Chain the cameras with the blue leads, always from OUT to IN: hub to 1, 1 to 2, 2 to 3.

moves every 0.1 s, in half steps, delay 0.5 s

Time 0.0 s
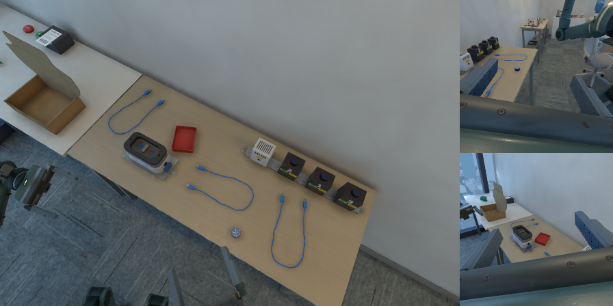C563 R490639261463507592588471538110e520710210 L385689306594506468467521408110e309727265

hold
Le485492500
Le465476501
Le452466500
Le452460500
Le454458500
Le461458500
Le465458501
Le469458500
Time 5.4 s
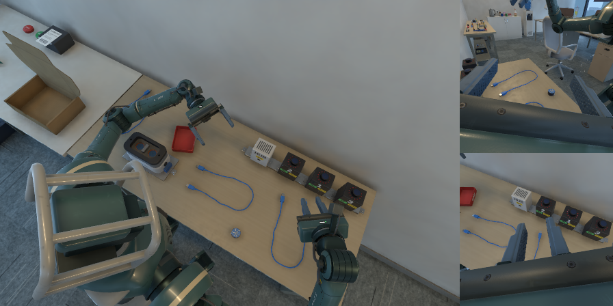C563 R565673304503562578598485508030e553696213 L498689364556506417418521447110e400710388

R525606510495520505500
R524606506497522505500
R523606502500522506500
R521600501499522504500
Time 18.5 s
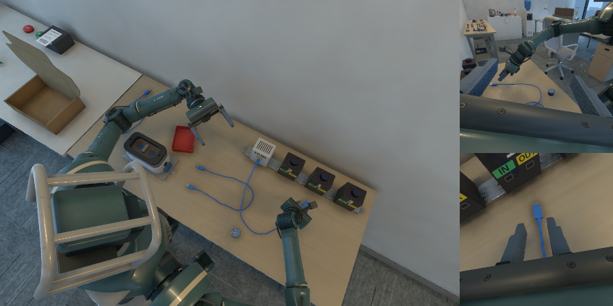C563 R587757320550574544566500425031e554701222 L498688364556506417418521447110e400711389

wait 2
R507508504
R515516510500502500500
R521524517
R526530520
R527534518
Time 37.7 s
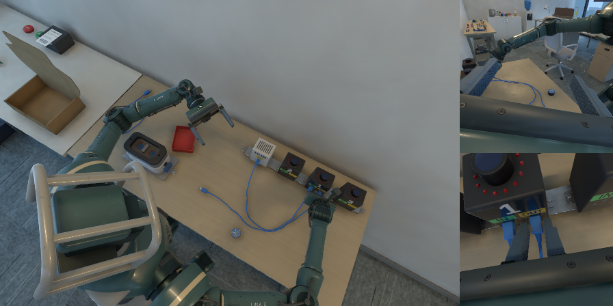C563 R607757333533575558587500450027e557697236 L498689365556506417418521447110e400711389

R409508509498464501500
R411508509498462501500
R411506509500460500500
R411506509500462500500
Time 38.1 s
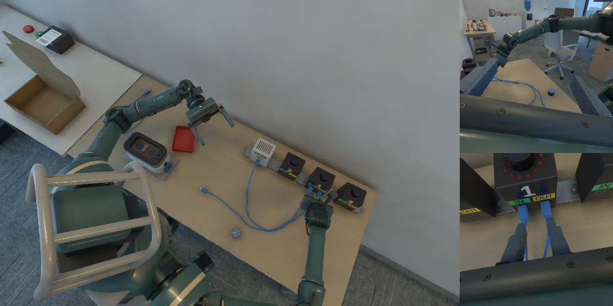C563 R595750327526575561592500461031e556693225 L498688364556506417418521447110e400711389

R409506509500462500500
R409506509498462501500e502498506
R411508507498462501500
R411508507499462498500
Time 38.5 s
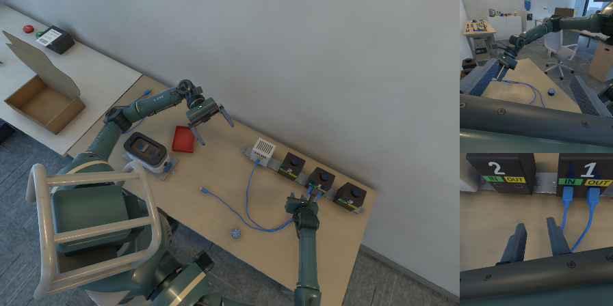C563 R576751329509575566599500488031e556694222 L498688364556506417418521447110e400711389

R410508505500462500500
R412506504498462501500
R412506504498462501500
R410506505500464500500
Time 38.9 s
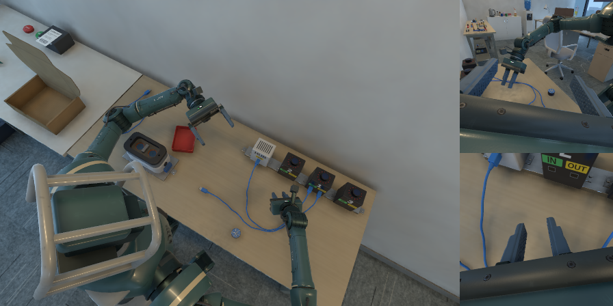C563 R557752331491575565599499515031e556694223 L498688364556506417418521447110e400711389

R412506504500464500500
R412506504498462501500
R414506504498462501500
R412506502498462501500
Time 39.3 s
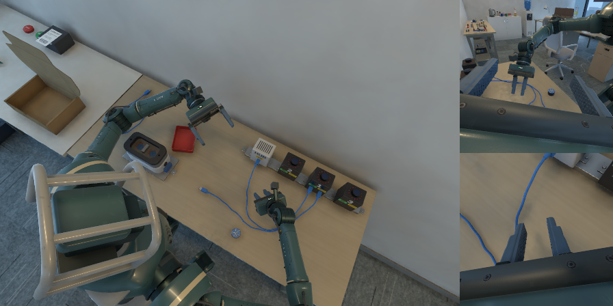C563 R538754332473576559591499542031e556697227 L498688364556506417418521447110e400711389

R412506502499462498500e499506550
R414506504500464500500e497506552
R424506503500468500500
R436506500498472501500
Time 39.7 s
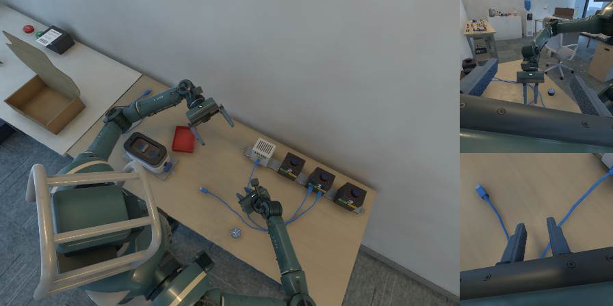C563 R519755333458576549576500565031e556699234 L498689365556506417418521447110e400711389

R449504501498478501500
R463502501500484500500
R480502501500490500500
hold
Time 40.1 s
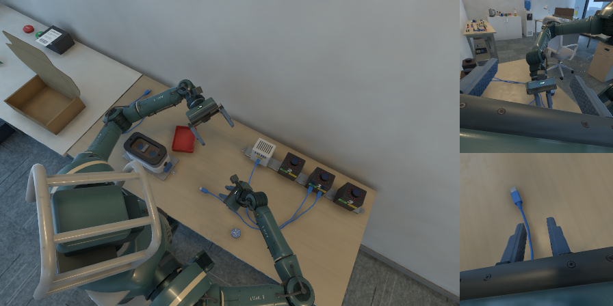C563 R501756334447576537557500582031e555701245 L498689365556506417418521447110e400711389

R500500500
hold
R498500501
R491508504
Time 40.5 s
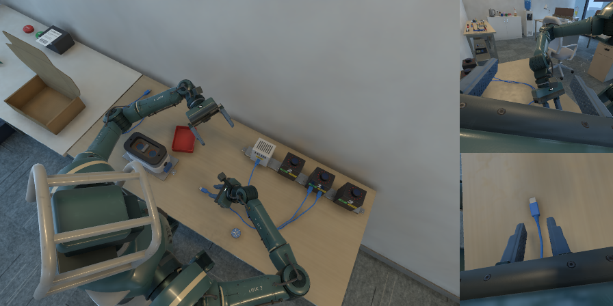C563 R493757334443577529545500589031e554703251 L498688365556506417418521447110e400711389

R482518509
R473526515500502500500
R470532518
R471534516
R476534512
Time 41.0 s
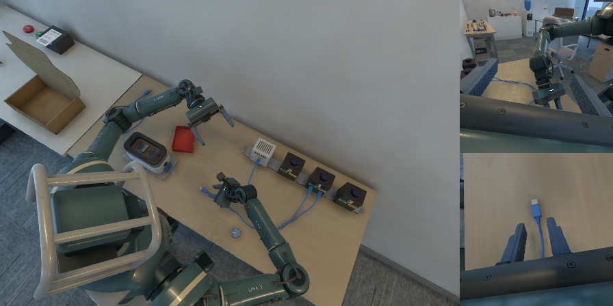C563 R492758335443577529545500589031e554703251 L498688364556506417418521447110e400711389

R486530508
R493524504500502500500
hold
R498506501500500500497
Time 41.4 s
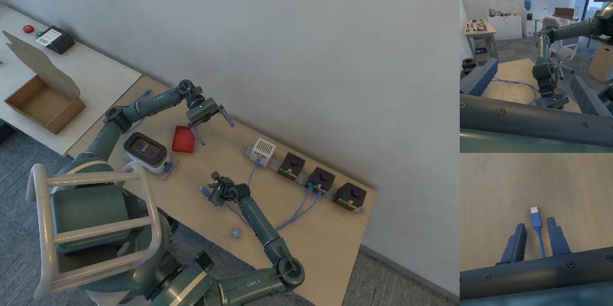C563 R486764338443577529546500589031e552707257 L498689365556506417418521447110e400711389

R498506501500500500468
hold
R501506504
hold
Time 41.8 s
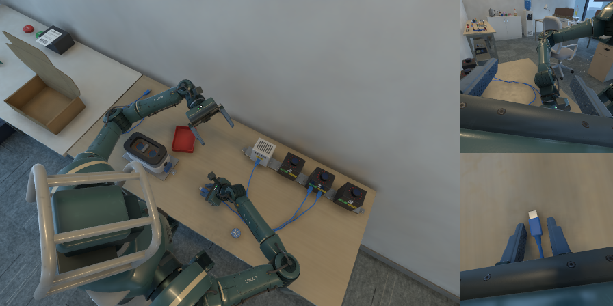C563 R484768339443577530547500589031e550709258 L498688364556506417418521447110e400711389

hold
hold
R504484501
R513462501501502498500
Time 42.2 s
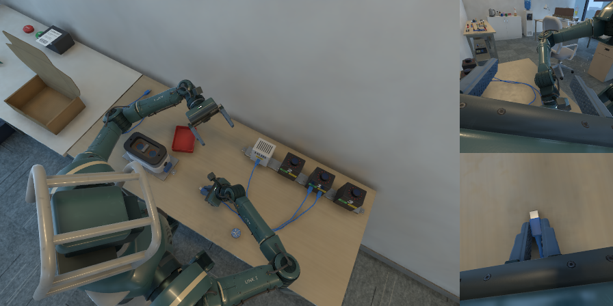C563 R484768338443576529546501589015e550709258 L498688364556506417418521447110e400711389

R531444506501510498500
R548442516500520500500
R564450531501528502500
R574464538500534500500e511468487
R577470540500538500500
R576474536500538500500
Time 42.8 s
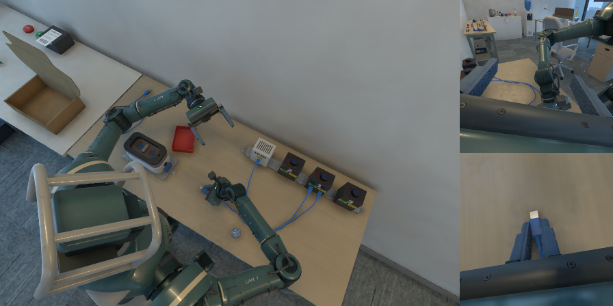C563 R486763339444577531548500588014e552706257 L498689365556506417418521447110e400711389

R574476530500538500500
R573480526500538500500
R570484521500538500500
R568488515500538500500
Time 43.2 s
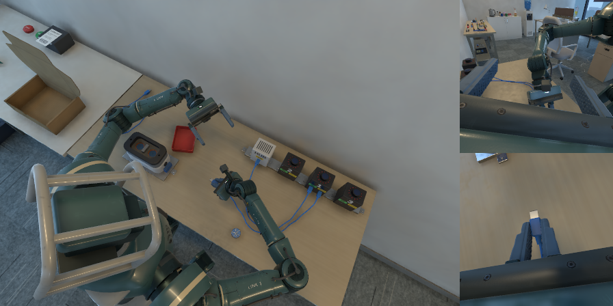C563 R500754345452577542566500575014e554699253 L498688365556506417418521447110e400710389

R567490511502538499500
R564490508502538499500
R563492502500538500500
R560496501500538500500
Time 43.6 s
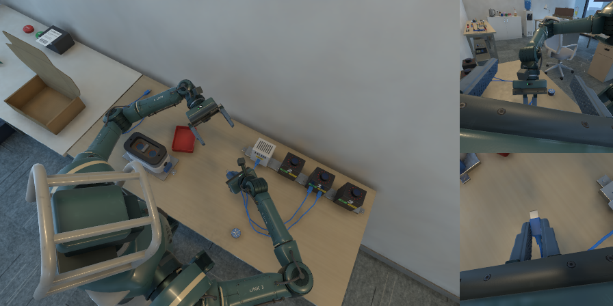C563 R516749352465577554584500554014e556696251 L498688364556506417418521447110e400710389

R561498496500538500500
R560500491500538500500
R557504487500538500500
R553506482500538500500
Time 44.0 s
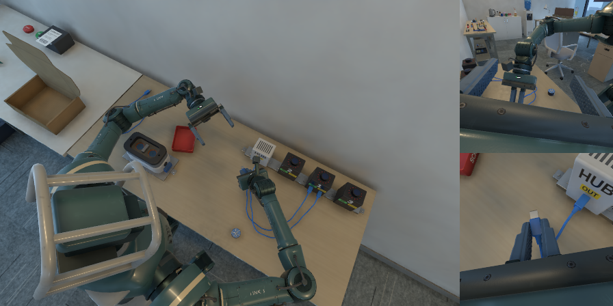C563 R530747354481576562596500529014e556694247 L498688364556506417418521447110e400710389

R552508476500538500500e501500481
R551512472500538500500e501504479
R548516469502538499500e499508482
R548522469500538500500
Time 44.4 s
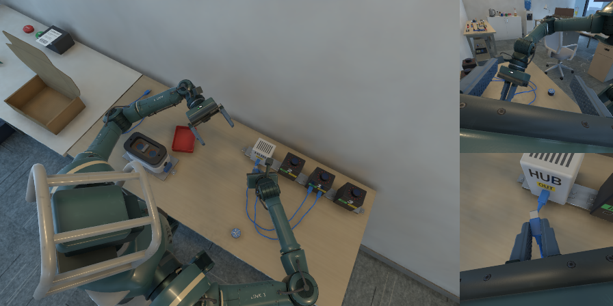C563 R542746353499576564600500502014e557694244 L498688364556506417418521447110e400710389

R547528482500534500500
R545532497500528500500
R535532514500518500500
R525526523
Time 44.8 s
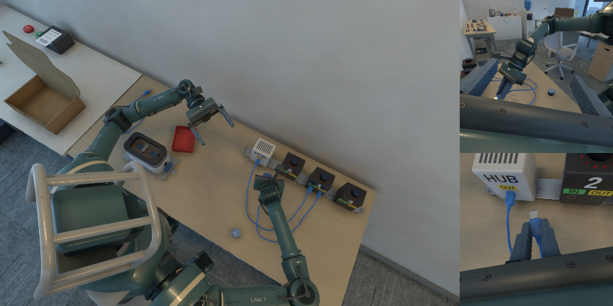C563 R552748348514576563597500478014e557695241 L498688364556506417418521447110e400710389

R511516518
R503506505500500500500
hold
hold
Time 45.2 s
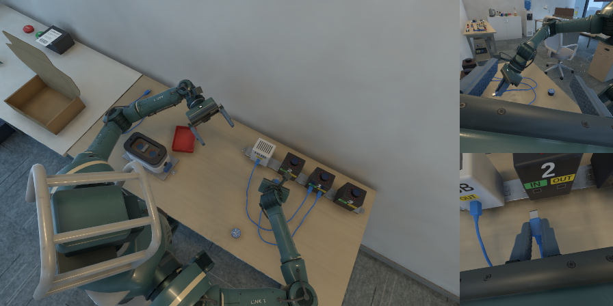C563 R563755344530576557588500453014e556699241 L498689364556506417418521447110e400710389

R502500508
R504502514500502500500
R507500517
R507500517
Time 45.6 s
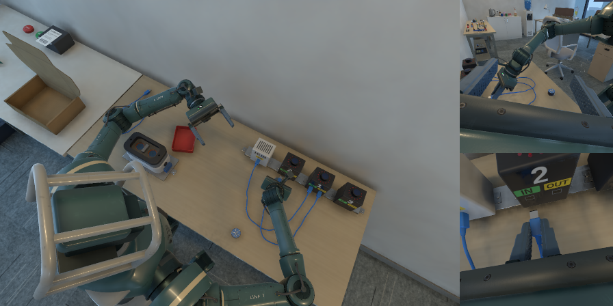C563 R565758347531576557588500452014e556700243 L498688364556506417418521447110e400710389

R508500516
R508500516
R508500516
R508498514
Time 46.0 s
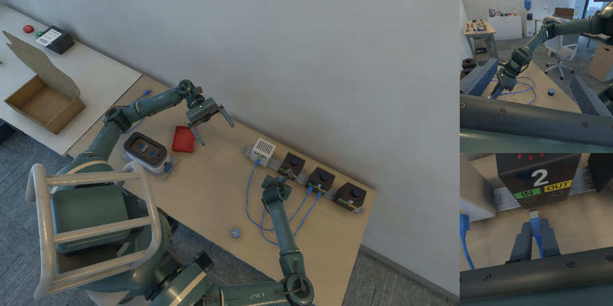C563 R566758349532576556587500451014e555701246 L498689365556506417418521447110e400710389

R506500509
hold
hold
hold
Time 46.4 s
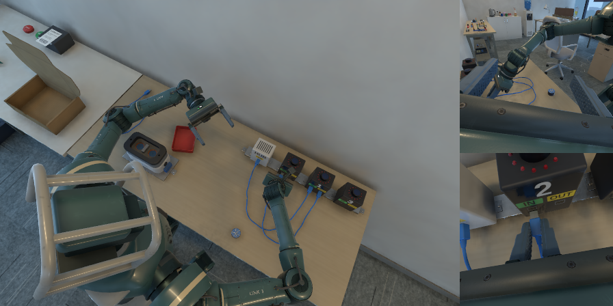C563 R567758353532576556587500451014e555701249 L498689364556506417418521447110e400710389

R510500514
R514500523
R518500528
R521500532
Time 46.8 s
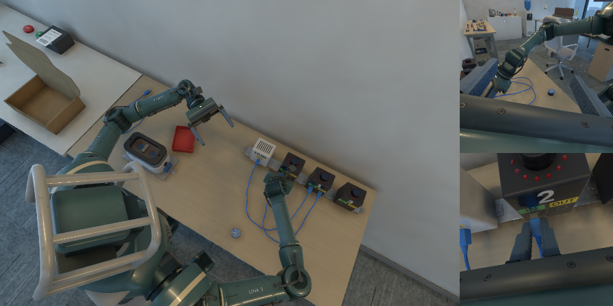C563 R568758354531577556587500451014e555701250 L498688364556506417418521447110e400710389

hold
R517500525
R510500514e501496502
R504500501
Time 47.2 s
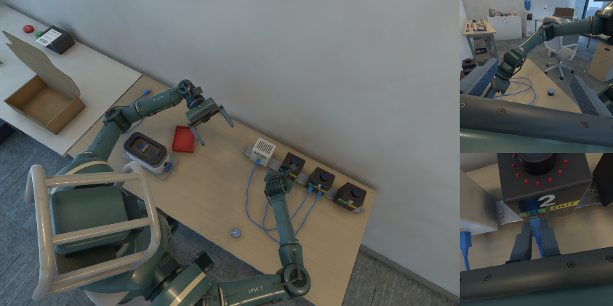C563 R569758355531577555587500451015e554701252 L498688364556506417418521447110e400710389

R501500498
R498500494
hold
hold
